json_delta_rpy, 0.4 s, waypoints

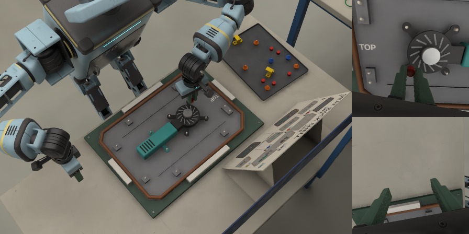R 393 -422 137, 0 0 -100, -100 2 0, 70. L 439 79 88, 0 0 -100, -20 -98 0, 14. Base. Camera 1037 -492 1438, -38 31 -87, 67 74 -3

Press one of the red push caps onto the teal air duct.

{"right": {"position": {"x": 0.2, "y": 0.1, "z": -0.3}}, "left": {"position": {"x": -24.7, "y": -147.0, "z": -4.6}, "rotation": {"roll": -0.3, "pitch": 0.2, "yaw": 1.5}, "grip": 0.00}, "base": {"forward": 0.0, "left": 0.1, "turn_left": 0.0}}
